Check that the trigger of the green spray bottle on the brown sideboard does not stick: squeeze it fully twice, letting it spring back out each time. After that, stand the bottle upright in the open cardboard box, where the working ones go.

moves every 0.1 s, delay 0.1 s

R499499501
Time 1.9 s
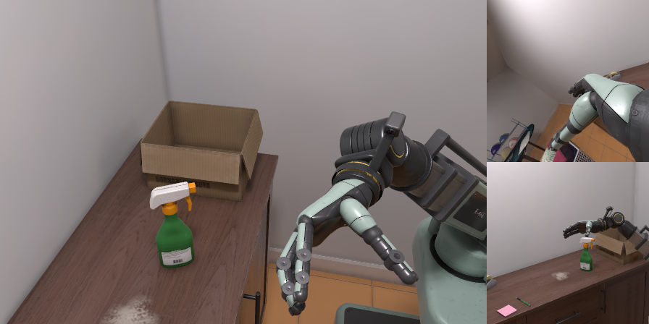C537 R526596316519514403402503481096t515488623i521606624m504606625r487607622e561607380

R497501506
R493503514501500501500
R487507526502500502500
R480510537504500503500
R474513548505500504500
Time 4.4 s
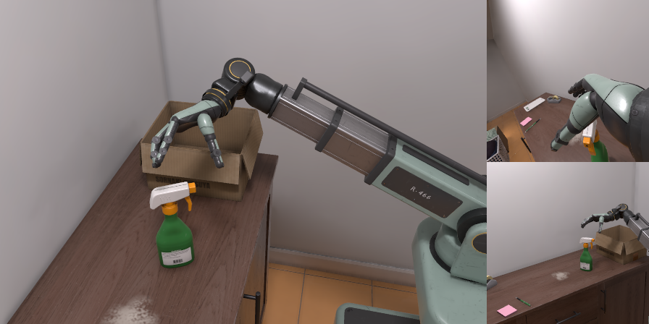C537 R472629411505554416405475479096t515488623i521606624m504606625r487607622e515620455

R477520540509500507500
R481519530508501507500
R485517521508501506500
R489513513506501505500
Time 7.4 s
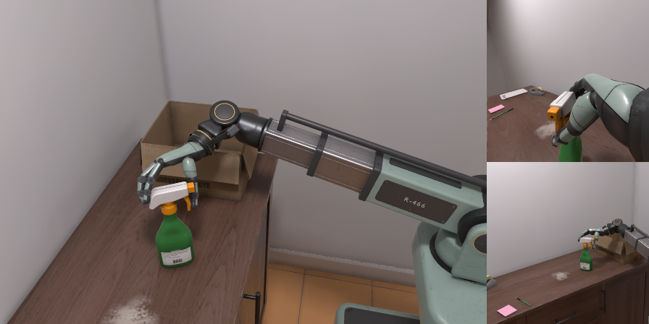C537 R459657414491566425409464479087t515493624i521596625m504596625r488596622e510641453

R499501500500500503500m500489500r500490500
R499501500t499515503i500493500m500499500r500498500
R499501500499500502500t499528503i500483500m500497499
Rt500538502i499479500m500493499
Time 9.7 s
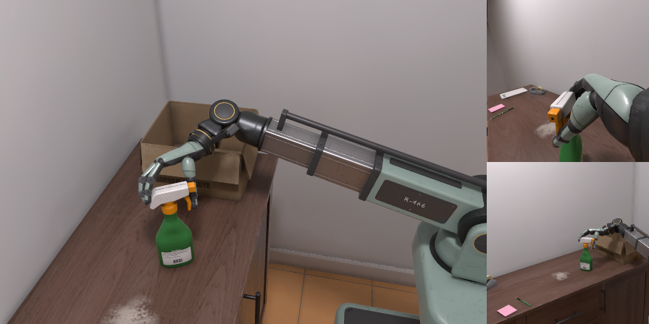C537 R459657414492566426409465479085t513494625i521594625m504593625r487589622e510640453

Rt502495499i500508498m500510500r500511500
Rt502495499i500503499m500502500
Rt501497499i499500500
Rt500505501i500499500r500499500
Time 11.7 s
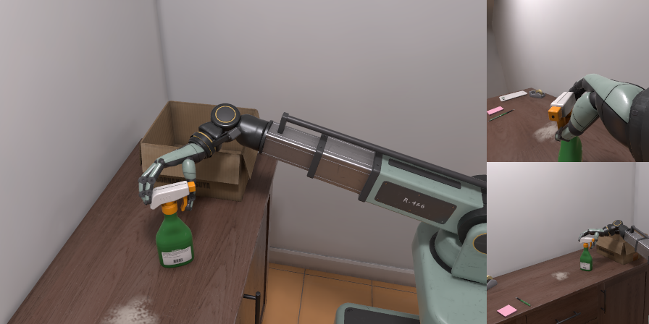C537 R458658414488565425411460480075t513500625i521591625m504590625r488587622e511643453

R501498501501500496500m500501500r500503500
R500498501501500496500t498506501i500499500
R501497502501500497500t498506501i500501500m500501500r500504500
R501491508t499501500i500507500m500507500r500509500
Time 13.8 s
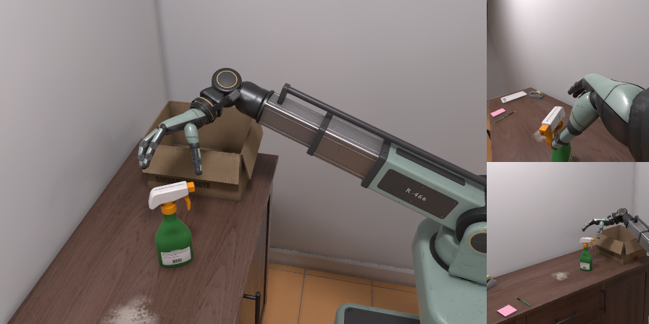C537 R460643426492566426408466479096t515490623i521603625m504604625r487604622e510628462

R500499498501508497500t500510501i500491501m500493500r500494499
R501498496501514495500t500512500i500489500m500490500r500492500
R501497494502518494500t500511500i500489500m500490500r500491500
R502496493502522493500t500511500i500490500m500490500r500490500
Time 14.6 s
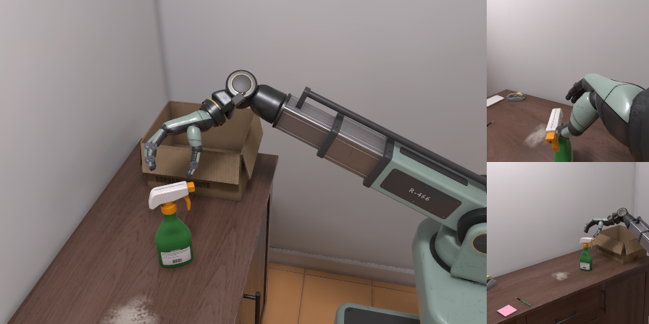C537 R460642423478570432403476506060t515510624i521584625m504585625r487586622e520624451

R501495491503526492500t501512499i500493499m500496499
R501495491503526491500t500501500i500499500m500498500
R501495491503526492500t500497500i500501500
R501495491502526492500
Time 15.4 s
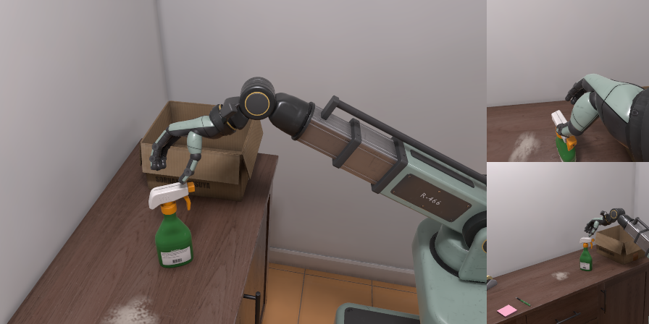C537 R460641418460579453417491555054t515512624i521581625m504582625r487582622e527616427

R498500492503526491500
R497503492502526491500
R496507492502526491500
R495510493502525492500
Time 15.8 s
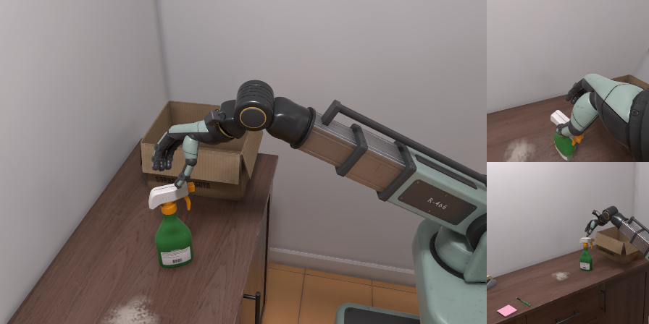C537 R460641416457584466434497575054t515512624i521581625m504582625r487582622e524612414

R494513494503523492500
R494515495503521493500
R494516496502519493500
R494515497502516494500
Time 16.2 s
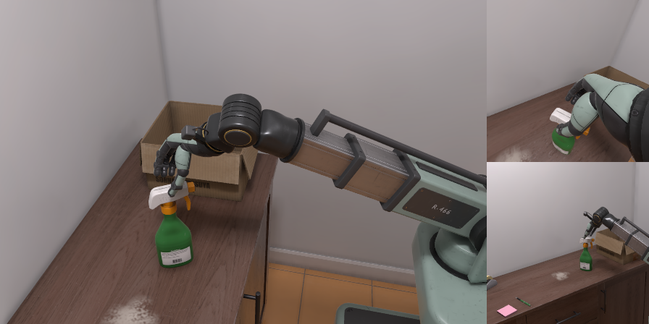C537 R459644414457587478453499588054t515512624i521581625m504582625r487582622e518613404

R494514498501513495500
R495512499501510496500
R496509499501508497500
hold
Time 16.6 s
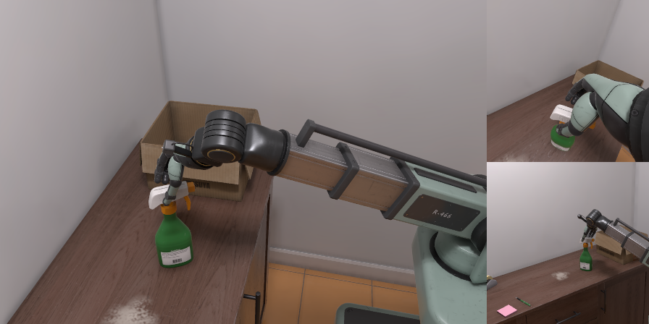C537 R457649414460591487469500595054t515512624i521581625m504582625r487582622e512615398

hold
hold
hold
Rt500502500i500498500m500498500r500498500
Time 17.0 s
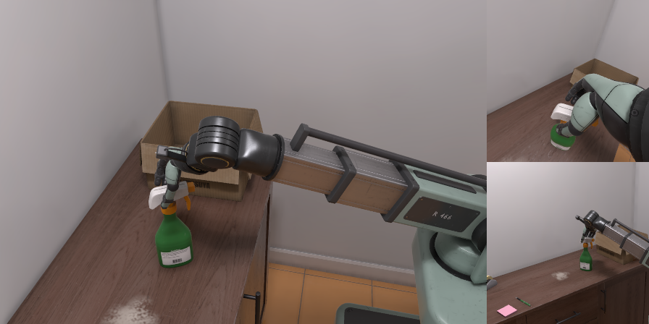C537 R456651413460591490474500596054t515512624i521581625m504582625r487582622e510615397

Rt500505500i500495500m500495500r500495500
Ri500495500r500495500
Rt500504500i500495500m500495500r500495500
Rt500504500i500495500m500495500r500495500
Ri500495500m500495500r500495500
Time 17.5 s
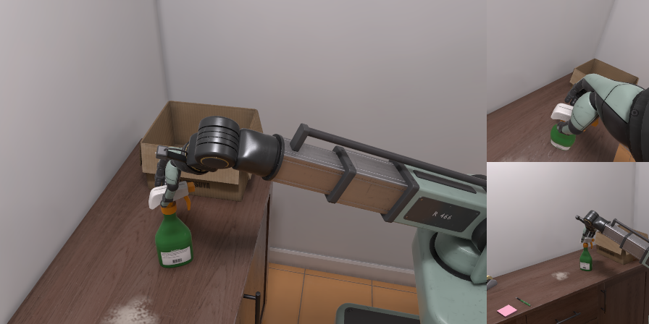C537 R456651413461591489474500596044t515517624i521576625m504576625r487577622e510615397

Rt500504500i500495500m500495500r500495500
Rt500504500i500495500m500495500r500495500
Rt500504500i500495500m500495500r500495500
Rt499504500i500495500m500495500r500495500
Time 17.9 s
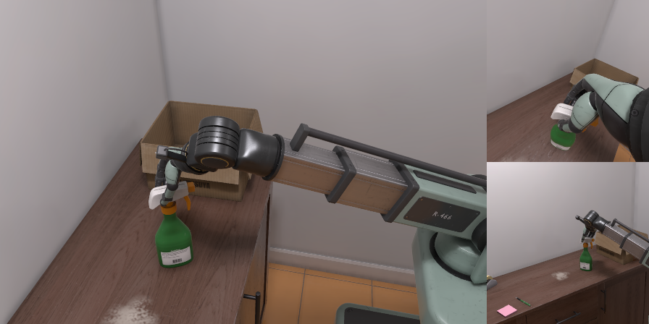C537 R456651413461591489474500596034t515521624i521570625m504571625r487571622e510615397

Rt499504500i500495500m500495500r500495500
Rt500504500i500495500m500495500r500495500
Rt500505500i500495500m500495500r500495500
Rt501500500i500499500m500498500r500495500
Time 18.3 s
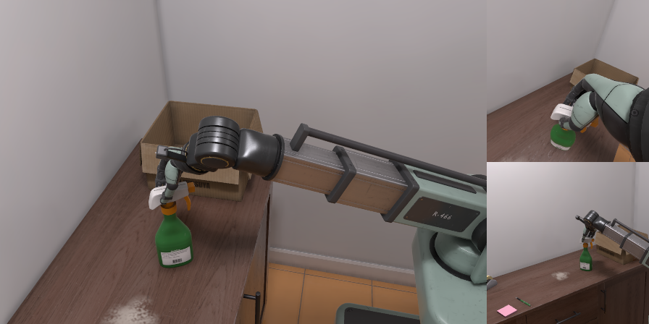C537 R456651414460591489474500596023t515526624i521563626m504564625r488564622e510615397

Rt501512497i500494498m500498499r500498499
Rt502524492i499488495m500495497r500497499
Rt503532487i499483493m500492496r500496499
Rt503530488r501496499
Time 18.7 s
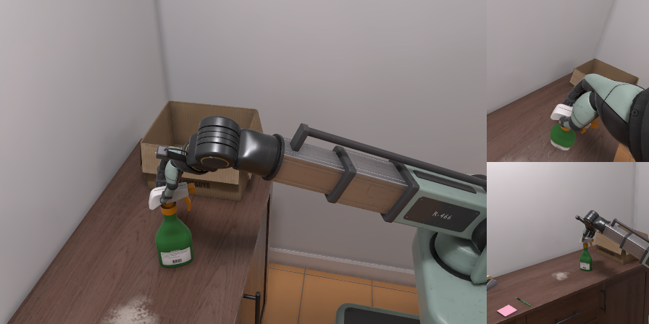C537 R456651414461591489473500596019t515528624i521562625m504562625r487562622e510615397

Rt503530489i499482494m500491497r501495498
hold
Ri499482493
hold
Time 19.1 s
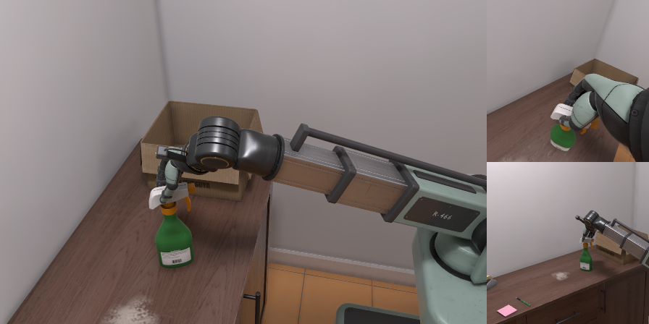C537 R456651414460591490473499596018t515528624i520562626m504561625r488561621e510615397

hold
hold
hold
hold
hold
Rt502530488r500497499
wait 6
R500492501499502500500t501530488
R501482502499504500500
R501467503499506500500
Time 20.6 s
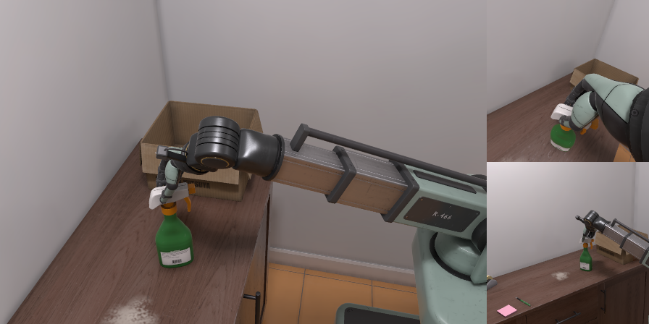C537 R456650414460591490474500596018t515528624i520561625m504561625r487561621e510615397

R502453505499508500500
R502439509500511500500
R503431514500513500500
R504426523500515500500
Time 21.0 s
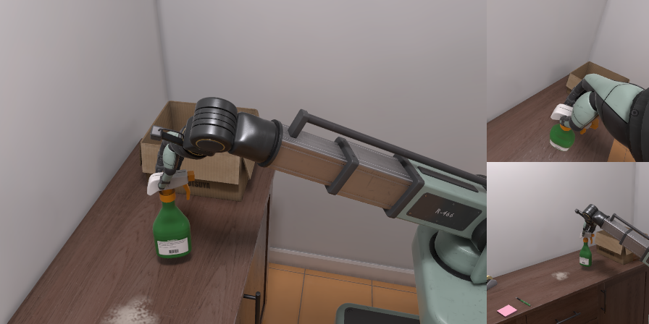C537 R457640415460591492481501598018t514528624i520561625m504562625r487561622e508606396

R505427532500516500500
R507433543500517500500
R508441552500517499500
R509452561500517499500
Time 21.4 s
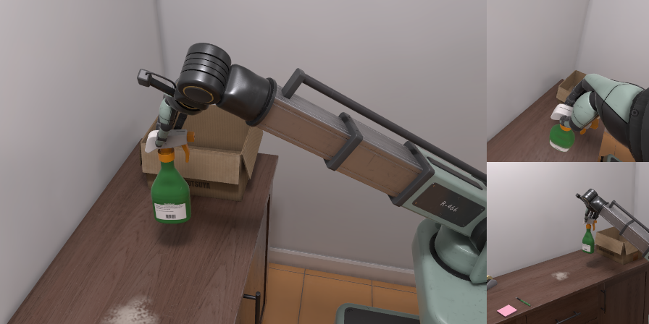C537 R458618423459591498497501600018t514528624i520561625m504562625r487561622e504587399

R510462568500516500500
R511474573500515500500
R512482576500514500500
R512490578500513500500
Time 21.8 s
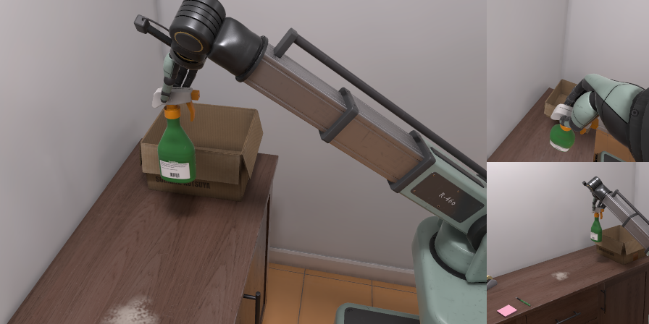C537 R460607439459591504512501599018t514528624i520561625m504562625r487561622e501575412

R512494579501513500500
R511496579501512500500
R511497577501512500500
R510498573500511500500
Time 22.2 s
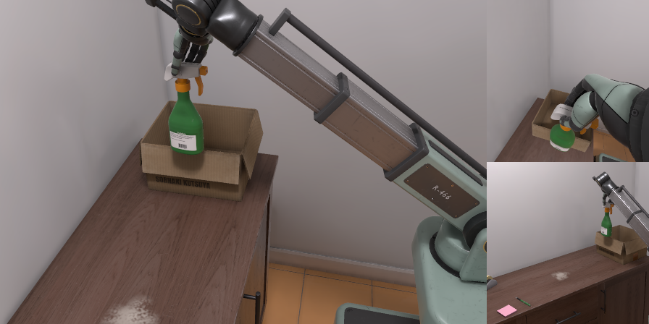C537 R463604466460591510527501596018t514528624i520561625m504562625r487561622e500573431

R510499567500510500500
R509501559500509500500
R508504550501507500500
R506510538501506500500t501530488
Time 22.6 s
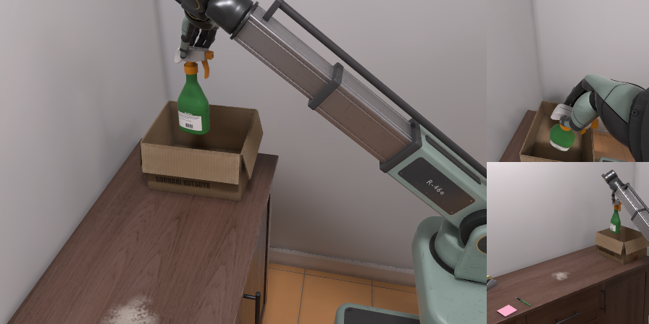C537 R466604487462591514537501593018t514528624i520561625m504562625r487561622e498573448

R504514526
R503512515
hold
hold
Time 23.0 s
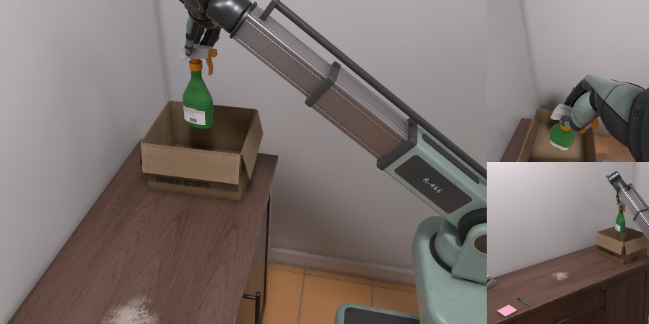C537 R467608497462591517542500591018t514528624i520561625m504562626r487561622e498576456

hold
hold
R500508500
R500519500
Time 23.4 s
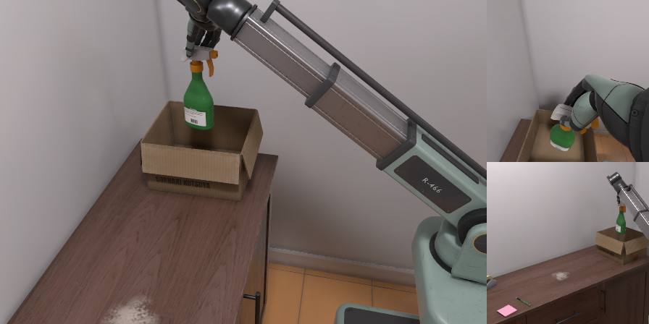C537 R467609498462591517542500591018t514528624i520561625m504562626r487561622e498577456

R500535501
R500546501
R501554501
R501557500
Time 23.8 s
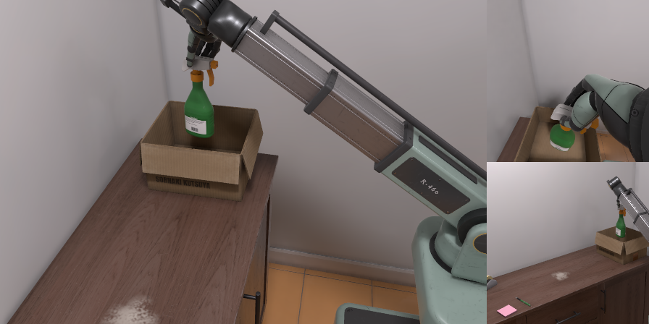C537 R467617498462591517542500591018t514528624i520561625m504562626r487561622e498585456

R501556500
R501552500
R501544500
R501537500
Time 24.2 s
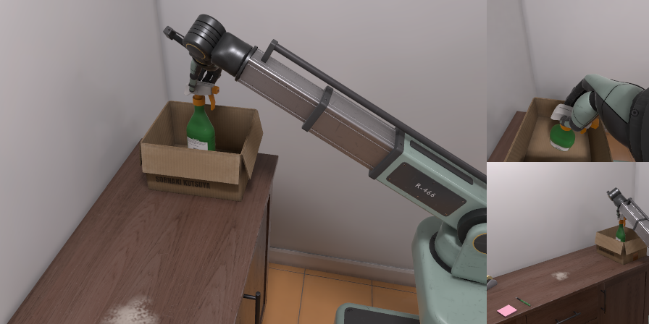C537 R467635498462591517542500591018t514528624i520561625m504562626r487561622e499601456

R501530500
R501523500m501490495
R501516500
R500510500
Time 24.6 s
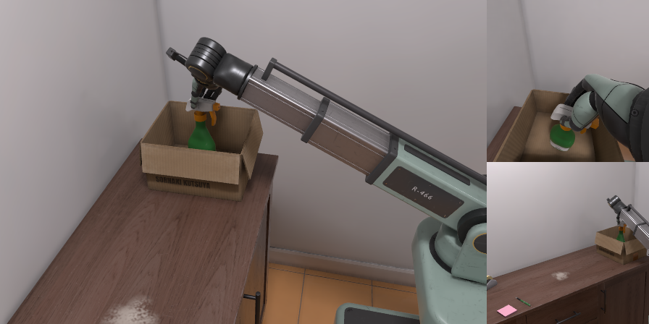C537 R468646498462591517542500591018t514528624i520561625m504562625r487561622e500610456

R500506500
R500504500
hold
hold
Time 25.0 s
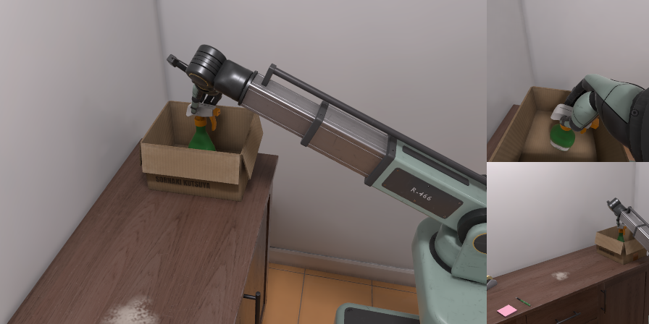C537 R467649498462591517542500591018t514528624i520561625m504561625r487561622e500613456

hold
R500501501t500515496i501491497m500495498r500498499
R500500501t499500500i500500501m500500501r500500501
Rt500499500i500501500m500501500r500501500
R500499500r500501500
R500498500t500500499i499501499m500501499r500501499
R501496500i499501500m500501500r500502500
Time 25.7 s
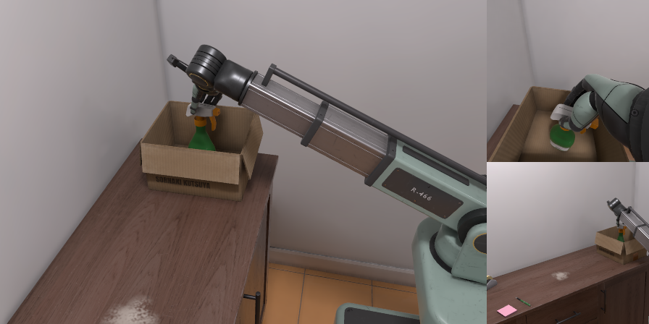C537 R468649498462591517542500591022t515526624i520563625m504563625r487562622e500613456

R503491499t499496500i499505500m500505500r500505500
R506484498t500493500i501508500m500509500r500510500
R510474496t500490500i501511500m500511500r500510500
R513465494t501491500i501511500m500511500r500511500
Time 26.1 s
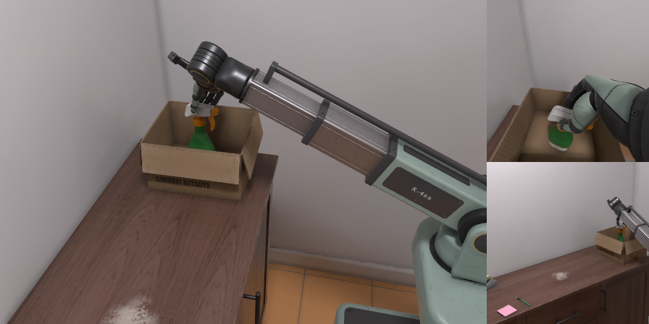C537 R469646498462591517542500591035t514520624i520570625m504570625r487570622e501611456

R516458493t501491500i501511500m500511500r500511500
R517456492t501491500i501511500m500511500r500512500
R516457492
R515461493m500504500
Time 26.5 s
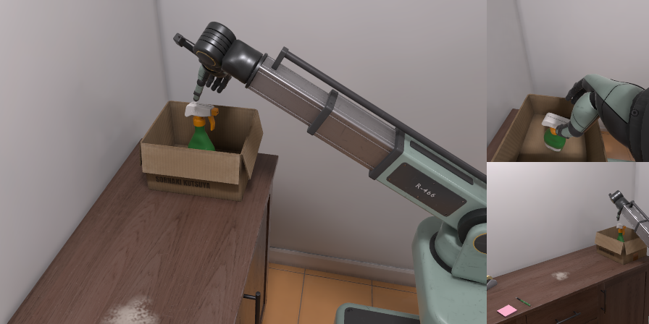C537 R473634496462591517542500591061t515509624i521584625m504584625r487585622e504602454

R513466494
R511472495
R507481497
R504490498
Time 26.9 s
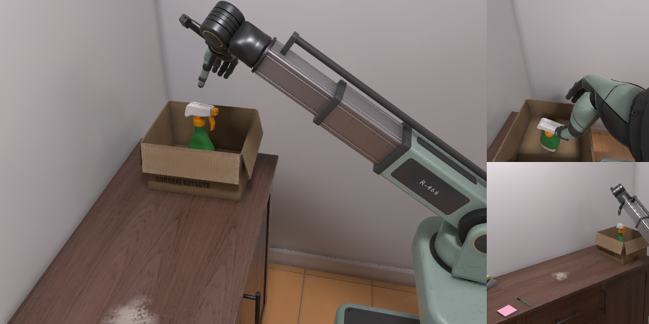C537 R477624494462591517542500591065t515507624i521586625m504587625r487587622e508593452

hold
hold
hold
hold
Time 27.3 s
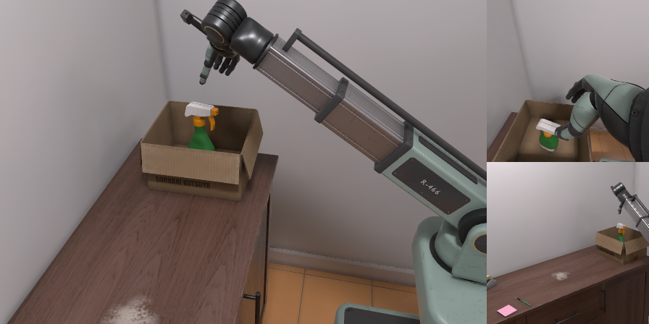C537 R478623494462591517542500591065t515507624i521586625m504587625r487587622e509590452

hold
hold
hold
hold
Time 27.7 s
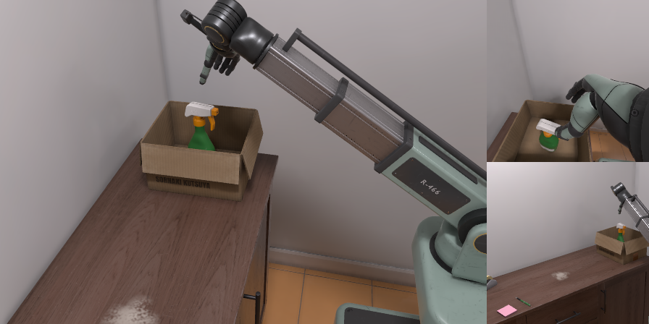C537 R478623494462591517542500591065t515507624i521586625m504587625r487587622e509590452

hold
hold
hold
hold
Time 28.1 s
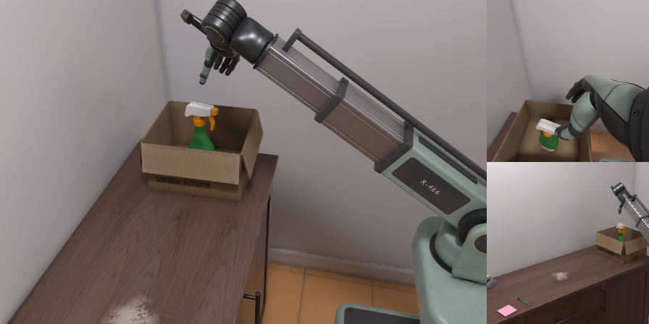C537 R478623494462591517542500591065t515507624i521586625m504587625r487587622e509590452

done
